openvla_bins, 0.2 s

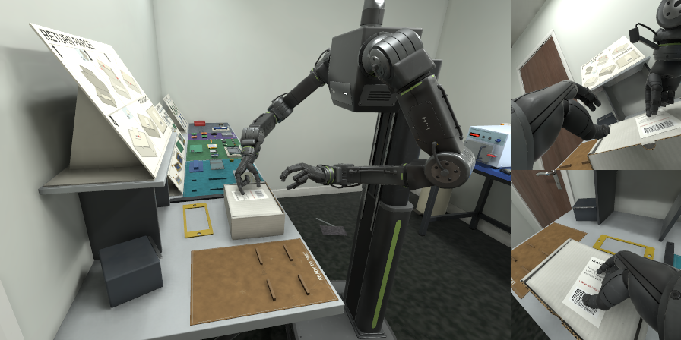R -11 60 914, 45 87 -19, -87 39 -31, 27, tips 13 18 104, 10 78 105, 5 37 63, -8 34 55, -18 33 50. L 100 40 845, -84 54 6, 45 64 63, 35, tips 13 -16 105, 20 -63 105, 5 -63 105, -8 -34 55, -18 -33 50. Base. Camera 1326, 2 -94 -35

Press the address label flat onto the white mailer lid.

130 134 130 128 128 128 60 128 128 128 130 119 128 128 128 128 128 128 128 128 128 128 138 125 101 128 127 128 110 128 128 128 128 128 128 128 128 128 128 128 128 128 128 128 128 128 128
